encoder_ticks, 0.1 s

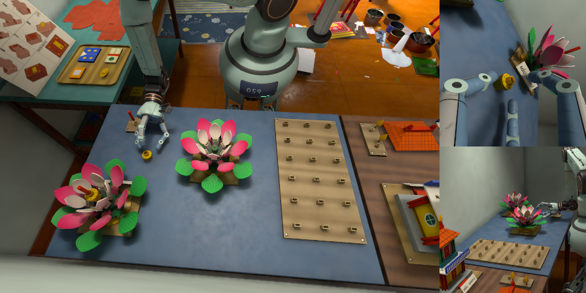R joints 68 65 111 111 78 -116, 338 -387 40, 95 0 -32, 16 -87 47, 57, tips 0 -36 147, 31 18 147, -32 18 147. Torso joints 280. Base. Camera 687 -99 652, -50 -5 -86, -7 100 -1
2825,2783,3314,3308,2932,731,57,0,-36,147,31,18,147,-32,18,147,280,0,0,2048

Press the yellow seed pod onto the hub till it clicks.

2825,2777,3314,3302,2923,739,54,0,-33,147,29,17,147,-30,17,147,280,0,0,2048
